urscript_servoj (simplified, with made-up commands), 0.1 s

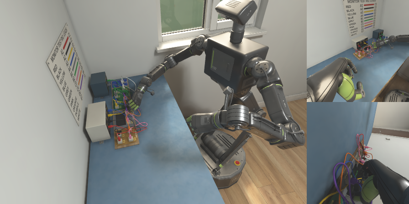R joints 28 48 -39 90 55 -24 -72, 610 -280 50, 81 -24 -54, 27 96 -1, 15, tips 18 26 107, 17 68 107, 7 43 74, -10 40 66, -21 39 60. L joints 50 56 -20 99 102 -90 8, 445 255 288, -28 -41 -87, -82 57 0, 15, tips 17 -26 106, 17 -68 108, 7 -44 74, -10 -40 66, -22 -39 60. Torso joints 427. Base. Camera 828 679 898, -30 -70 -65, -89 46 -9
right: servoj([0.4866, 0.8302, -0.6730, 1.5696, 0.9666, -0.4118, -1.2485])
right: rq_move(215)
right: set_thumb([0.018, 0.026, 0.107])
right: set_index([0.017, 0.068, 0.107])
right: set_middle([0.007, 0.043, 0.074])
right: set_ring([-0.010, 0.040, 0.066])
right: set_little([-0.021, 0.039, 0.060])
left: servoj([0.8713, 0.9847, -0.3405, 1.7271, 1.7731, -1.5698, 0.1422])
left: rq_move(214)
left: set_thumb([0.017, -0.026, 0.106])
left: set_index([0.017, -0.068, 0.108])
left: set_middle([0.007, -0.044, 0.074])
left: set_ring([-0.010, -0.040, 0.066])
left: set_little([-0.022, -0.039, 0.060])
set_torso([0.427])
set_base([0.000, 0.000, 0.0000])

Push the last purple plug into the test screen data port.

right: servoj([0.4620, 0.8439, -0.6398, 1.6300, 0.9187, -0.4457, -1.1949])
right: rq_move(200)
right: set_thumb([0.017, 0.020, 0.107])
right: set_index([0.016, 0.074, 0.107])
right: set_little([-0.021, 0.039, 0.059])
left: servoj([0.8697, 0.9863, -0.3390, 1.7296, 1.7742, -1.5688, 0.1428])
left: rq_move(213)
left: set_thumb([0.017, -0.025, 0.106])
left: set_index([0.017, -0.069, 0.108])
set_base([0.000, 0.000, 0.0001])
